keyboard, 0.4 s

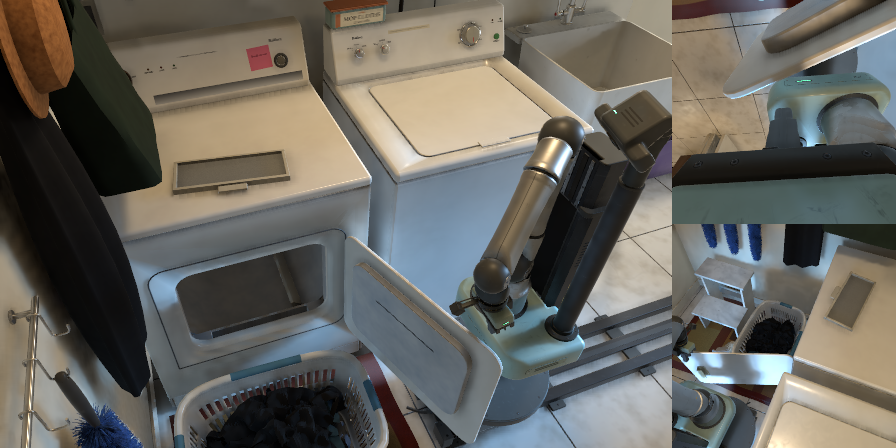R 383 1094 779, 22 97 8, -34 0 94, 0. Base. Camera 1851, 0 69 72, 100 0 0

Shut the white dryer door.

> a2 f27 s2
